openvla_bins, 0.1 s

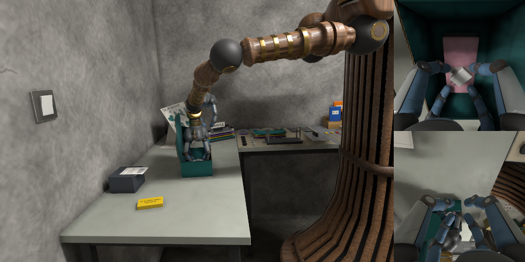R 61 -38 1397, 7 100 -5, 65 -9 -76, 39, tips 0 -29 179, 29 0 179, 0 29 179, -30 0 179. L 6 145 1236, 8 97 22, -73 20 -65, 71, tips 0 45 179, 42 0 179, 1 -45 179, -42 0 179. Base. Camera 1236, -8 -97 -21

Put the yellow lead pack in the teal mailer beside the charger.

128 128 128 128 128 128 52 128 128 128 128 128 128 128 128 128 128 128 128 128 128 129 128 128 128 86 128 128 128 128 128 128 128 128 128 128 128 128 128 128 128
